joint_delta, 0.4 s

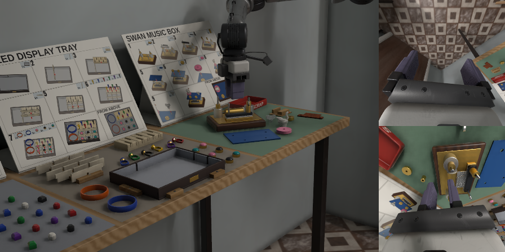R joints 36 88 -54 88 89 -73 -119, 386 -643 87, 0 0 -100, 88 47 0, 26. L joints 88 10 -82 91 88 -97 81, 497 -48 232, 0 0 -100, 0 -100 0, 94. Torso joints 368. Base. Camera 1999 -544 479, -95 -14 -29, -14 99 -3

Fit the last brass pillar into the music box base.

R444543449478556603420500 B500500500
